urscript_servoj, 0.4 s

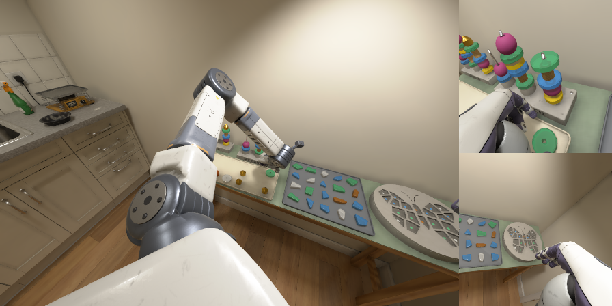R joints 117 15 -78 101 -98 101 -96, 477 31 424, 0 0 -100, 100 0 0, 96, tips 15 -12 123, 21 106 124, 4 106 125, -13 107 122, -28 104 102. L joints -64 125 27 106 52 -67 160, 532 466 64, 33 -1 -94, -2 -100 0, 36, tips 15 -11 124, 15 -82 125, 7 -43 74, -10 -40 66, -21 -39 59. Torso joints 687. Base. Head 63 40. Camera 89 76 609, 35 68 -64, 89 -46 0
servoj([2.0351, 0.2642, -1.3577, 1.7634, -1.7139, 1.7649, -1.6745]) # right
rq_move(0) # right
set_thumb([0.015, -0.012, 0.123]) # right
set_index([0.021, 0.106, 0.124]) # right
set_middle([0.004, 0.106, 0.125]) # right
set_ring([-0.013, 0.107, 0.122]) # right
set_little([-0.028, 0.104, 0.102]) # right
servoj([-1.1174, 2.1797, 0.4719, 1.8427, 0.9121, -1.1754, 2.7932]) # left
rq_move(158) # left
set_thumb([0.015, -0.011, 0.124]) # left
set_index([0.015, -0.082, 0.125]) # left
set_middle([0.007, -0.043, 0.074]) # left
set_ring([-0.010, -0.040, 0.066]) # left
set_little([-0.021, -0.039, 0.059]) # left
set_torso([0.687])
set_base([0.000, 0.000, 0.0000])
set_head([1.0938, 0.6941])

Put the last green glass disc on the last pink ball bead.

servoj([2.0346, 0.2637, -1.3579, 1.7624, -1.7142, 1.7645, -1.6748]) # right
servoj([-1.1494, 2.1864, 0.4736, 1.8288, 0.8955, -1.1594, 2.8127]) # left
set_index([0.015, -0.082, 0.126]) # left
set_little([-0.021, -0.039, 0.060]) # left
set_head([1.0924, 0.6933])
